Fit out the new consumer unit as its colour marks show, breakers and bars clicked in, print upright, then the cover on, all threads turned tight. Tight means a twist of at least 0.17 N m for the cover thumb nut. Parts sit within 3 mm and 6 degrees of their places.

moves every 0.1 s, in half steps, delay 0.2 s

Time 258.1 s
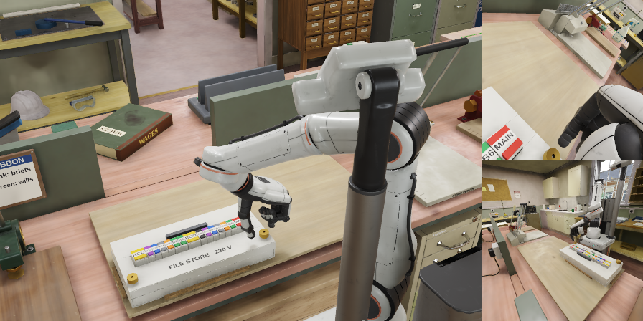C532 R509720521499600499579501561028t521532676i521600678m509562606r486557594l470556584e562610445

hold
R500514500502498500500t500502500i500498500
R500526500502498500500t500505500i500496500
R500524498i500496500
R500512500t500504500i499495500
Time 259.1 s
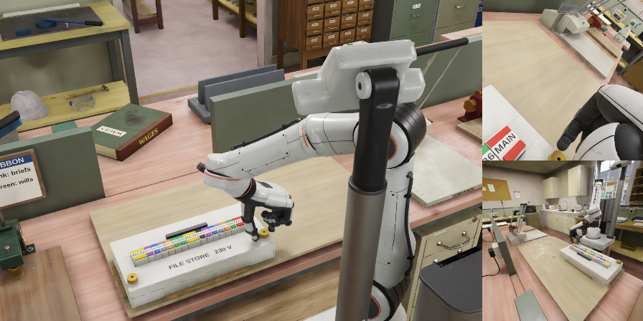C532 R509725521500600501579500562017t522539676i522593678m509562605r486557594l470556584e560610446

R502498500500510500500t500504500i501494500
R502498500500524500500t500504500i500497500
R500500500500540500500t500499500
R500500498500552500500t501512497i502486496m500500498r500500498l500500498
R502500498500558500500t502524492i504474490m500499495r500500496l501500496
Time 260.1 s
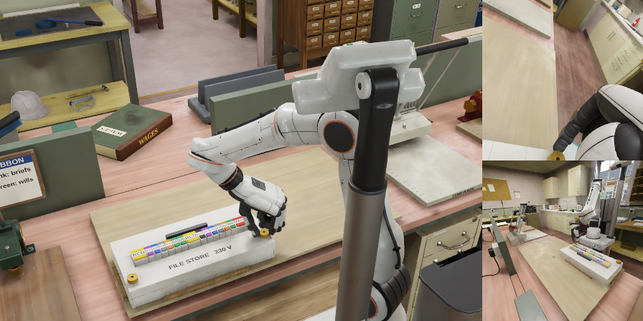C532 R509725521501600501600500493006t518546676i526586678m509562599r486557588l470556579e545613459

R502500498500560502500m500500496r500501496l500501497
R500500498500558502500
R500498500500558502500m500500496r499501496l500501497
R502500500500560502500
R502500500500560502500m500501497r499501497l500501498
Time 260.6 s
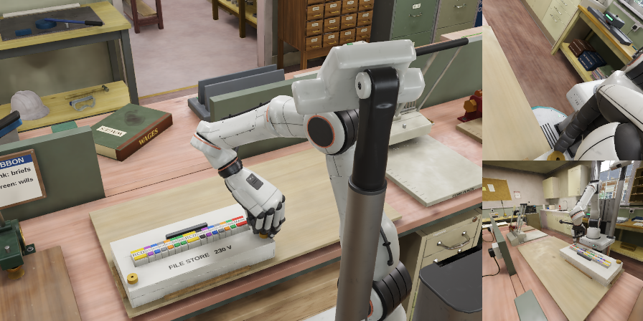C532 R509725521501600502584500446007t521546676i524586678m509562593r486558583l470558575e542615466

R502498500500558502500
R502498498500560502500m500502498r500502499l500501499
R502500498500560502500
R502500498500554502500
R502498498500544502500t507532488r499502499
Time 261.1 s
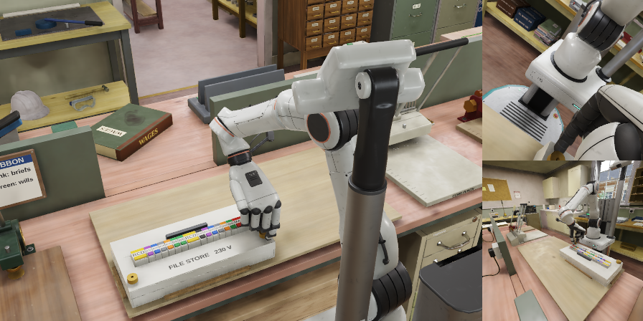C532 R508725521501600501536500407008t521545676i524586678m509564589r486560580l469559572e544617473

R502498498502538502500
R502500498502538502500
R502498498500528502500
hold
hold
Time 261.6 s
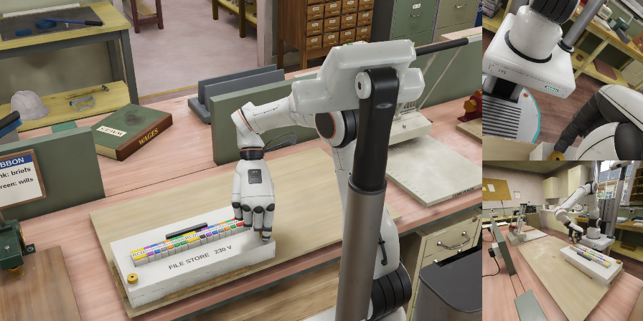C532 R508725521501600500499500400008t523545676i524586678m509564589r485561579l469560572e547616473

R502496498t503523493i502477492
Rt501507498i500493498
Rt500499500i500501500
R502498498t500499500i501501500
R502500498t500498500i501502500
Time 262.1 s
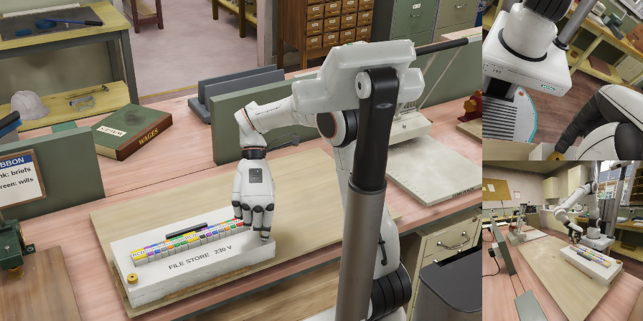C532 R508725521500600500499500400009t523545676i523587678m509564589r485561579l469560572e547616473

Rt500498500i500502500
Rt500494500i500506500m500500503r500499502l500499502
Rt500489500i499511500m500499508r500498506l501498505
Rt499491500i498511500m500499508r501495507l502496506
Rm500500509r500498508l501499506
Rm500499508r500500505l500499503
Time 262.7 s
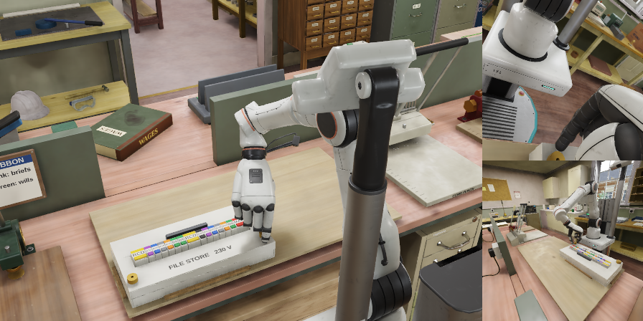C532 R508725521500600500499500400023t523535677i523596678m509563594r485559583l469558575e548616473

Rm500500503r500500506l500500502
R502498500502482500500m500500503r500500503l500500502
R502498500500460502500m500500503r500500503l501500502
R500498498500448500500m500500503r500500502l501500502
R502500500500444498500m500499502l501500502
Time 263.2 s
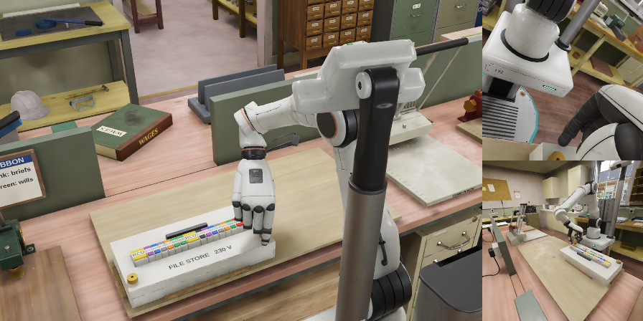C532 R509725521500600501505501400029t522532677i522602679m509563602r486557592l469556580e547616472

R502500500500444498500l500500502
R500500498500446500500
R500498498500444500500l500499502
R502498498500444498500l501499501
R502498500500444498500
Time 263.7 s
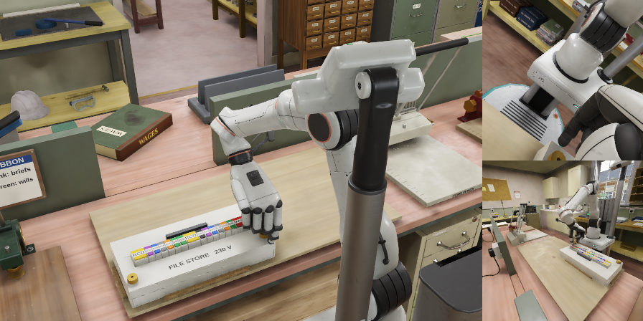C532 R509725521499600501553501415029t522532677i522602679m509562605r486557594l469556583e543617471

R502498500500444498500
R502498500500444498500
R500500498502446498500
R500500498502446500500
R502498498500444500500
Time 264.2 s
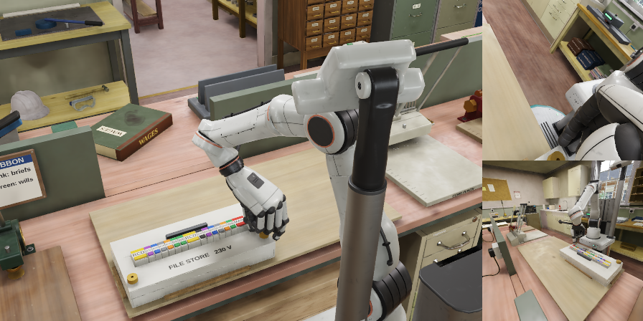C532 R509725522499600500591501459029t522532677i522602679m509562605r486557594l470555584e542615464

R502498500500444498500
R502498500502446498500
R502498500502446500500
R502498498500444500500
R502498498500444500500
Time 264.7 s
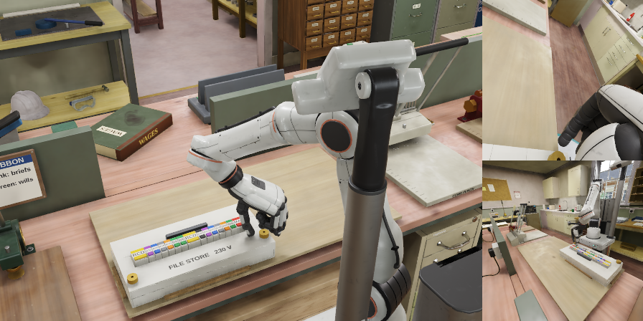C532 R509725522500600501600500505029t522532677i522602679m509562605r486557594l470555584e547612457

R502498500502446500500
R502498500502446500500
R500498500500444500500
R500498498500444500500
R502498500502446500500
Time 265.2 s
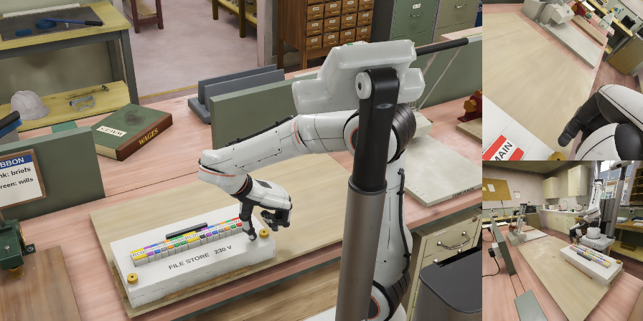C532 R509725522500600500580500560029t522532677i522602679m509562605r486557594l470555584e561610446

R502498500502446500500
R502498498500448500500
R502498498500464502500
R502498500502486502500
hold
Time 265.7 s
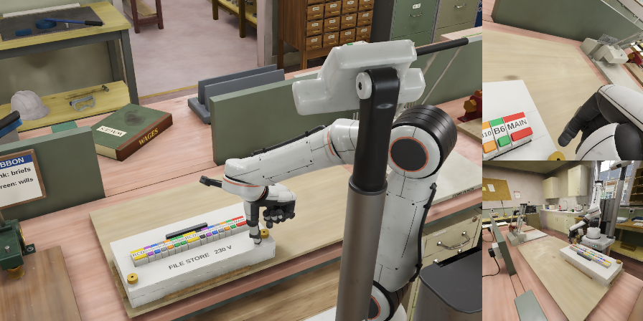C532 R509725522501600500545500589029t522532677i522602679m509562605r486557594l470555584e572611438

hold
R502498500t500501500i500497499
Rt500505500i500494499
hold
R500502500
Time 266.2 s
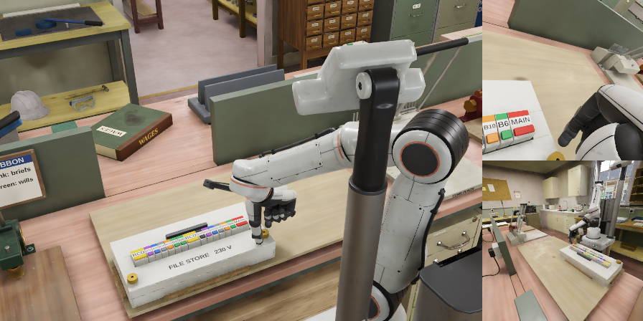C532 R509724522500600501539499592027t522532677i522600678m509562605r486557594l470555584e574611436

Rt499504500i499497500
hold
Rt500504500i500497500
Rt500504500i500496500
Rt500504500
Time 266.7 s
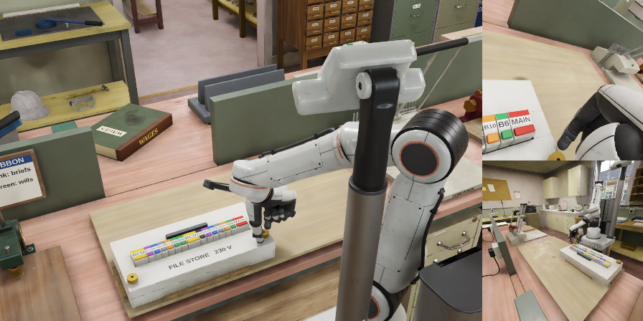C532 R509725522500600501539499592017t521539677i521594678m509561605r486557594l470555584e574611436

R502500500500510500500t500504500i500496500
R502500500500524500500t500504500i500496500
R502500500500536500500t500499500i500496500
R502500500500538500500i500496500
R502500502500540500500i500496500
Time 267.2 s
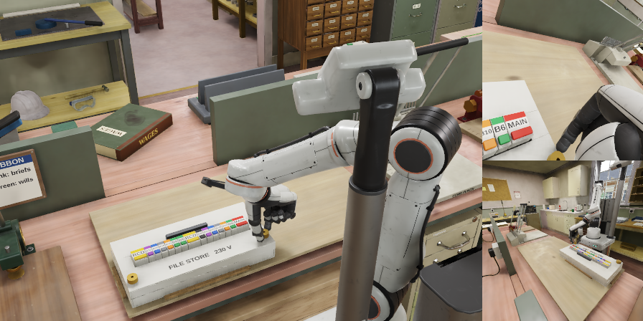C532 R509725521499600501550499587011t521543677i522589678m509561605r486557594l470555584e572611438

R500500500498540500500t501507498i501495498
R500500500498538500500t502520494i503483494m500500496r500500496l500501497
R502500500498538500500t503531490i505472489l501500496
R502498500500538500500t503532489i505470488m500500495r500500496l501501496
R502498500500538500500m500500495r500500496l501501496
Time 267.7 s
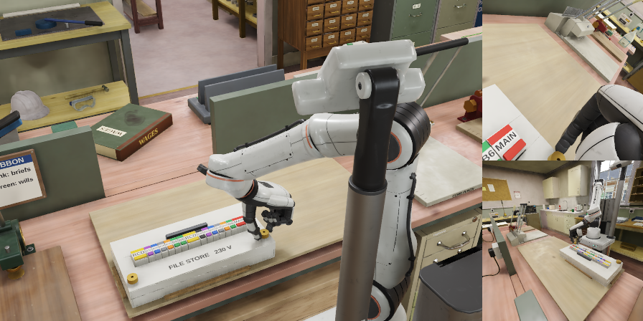C532 R509725521499600501580500560008t521545676i523586677m509562602r486557591l470556582e560610446

R502498500500538500500r500500496
R502498500498538500500m500500496r500501496l500501497
R502498500498538500500m500500496r500501496l500501497
R502498498500538500500
R502498498500538500500m500500496r499501496l500501497
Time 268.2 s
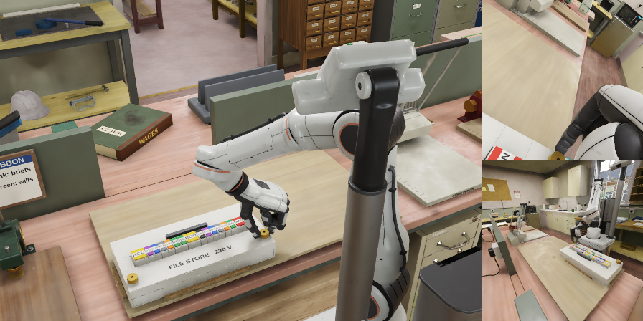C532 R509725522500600501596500527008t521545676i522586677m510562596r486558585l470558577e551611453

R502498500500538500500m500500496r499501496l500501497
R502498500500540502500
R502498500500538502500m499501497r500502498l500501498
R502498500498538500500
R500498500498538500500
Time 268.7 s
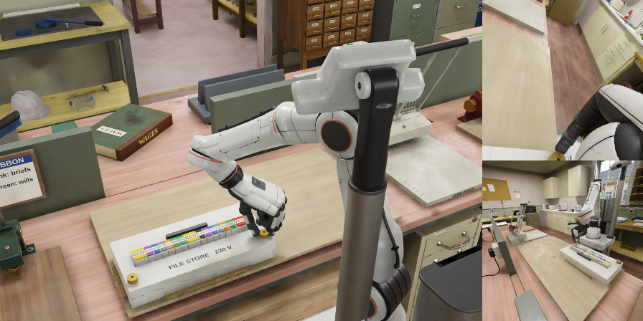C532 R509725521499600501600501491008t521545676i522586677m510562591r486559580l469559573e545613459

R502500498500538500500t504531489m500501499r499502499
R502498498500538502500
R502498498500538502500
R502498500500538500500
R502498500500538500500
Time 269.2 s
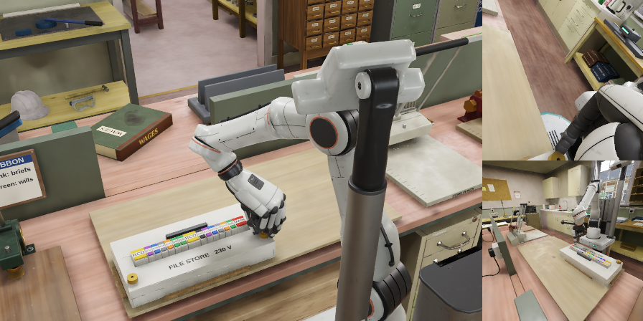C532 R509725521500600501590501456008t521545676i522586677m509564589r485561579l469560572e542615465

R500498498500538502500t504528491i504474490
R502498498500538502500t504523492i504478492
R502498498500538502500t503516496i502485496m500501499r500501499l500500499
R500498500500538502500t503513496i502488496
R500498500500540500500l501500500
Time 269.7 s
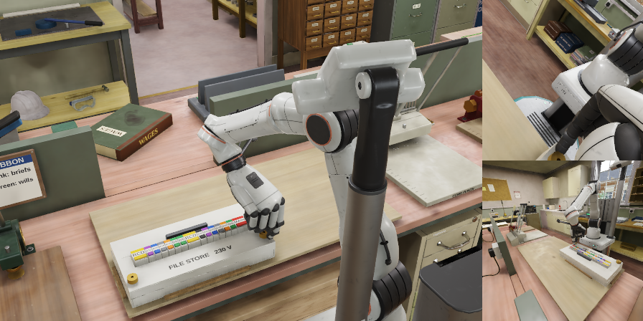C532 R509725521500600501568501427009t520545676i522586677m509564589r485561579l468560572e542616470

R500500498500540500500m500499500
R502498498500538502500t504515496i502484495m500499501
R500498498500538502500t504516496
R500498498500538502500t505520494i502481494
R500498500500538502500t506522493i503479493
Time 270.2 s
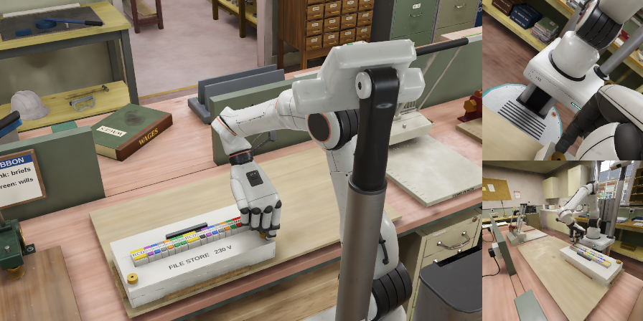C532 R509725521501600501537500407009t519545676i523587677m509564589r485562579l469560571e544617473

R500498500500540502500t507524493i504478492
R502498500502540502500t507519495i503482494
R502498498502538502500t508521494i503480493
R502498498500530502500t509524492i503477491
Rt510528491i503474490
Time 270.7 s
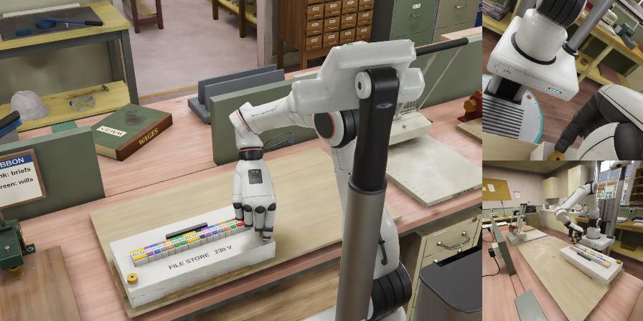C532 R509725521500600501502501400008t517545676i523586677m509564589r485562579l469560571e547616473

Rt511531489i504471489
R502498500502500500500
hold
Rt511530490i503472489
Rt505514496i500486495
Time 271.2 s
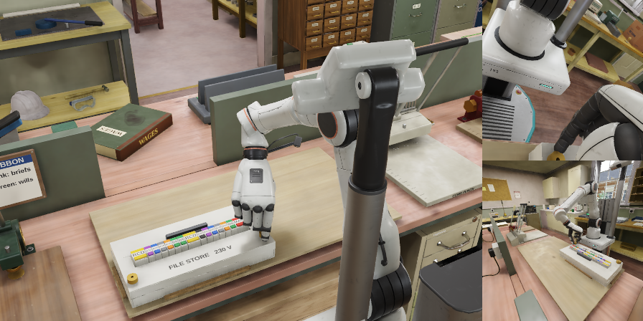C532 R508725521500600500496500400008t518546676i524586678m509564589r485562579l469560571e548616472

R504496499t499500500i499500500l500500501
Rt500499500i500501500l500500501
R502498500t501498500i501501500l501500500
Rt501498500i500502500l501500500
Rt501497500i500502500
R500500498t502491500i499510500m500498507r500499502l500499502
Rt503490501i498512500m500497510r501495506l501497507
Rm500499512r500498507l501498505
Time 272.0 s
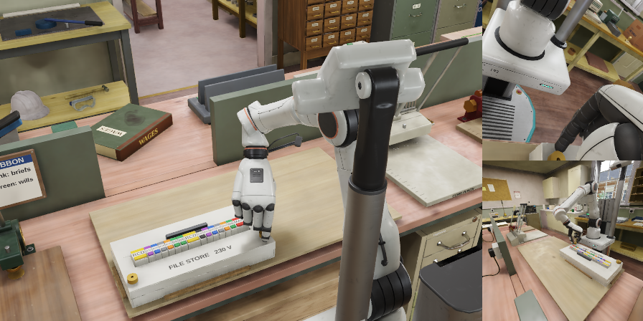C532 R509725521500600501496501400014t517542676i524590678m509564589r485562579l468560572e548616472

Rt502496500m500500509r500496507l501498508
Ri499501500m500501506r500499509
R502498498t501499500l500500504
R503498496m500500502l501500502
Rr500500502l501500502
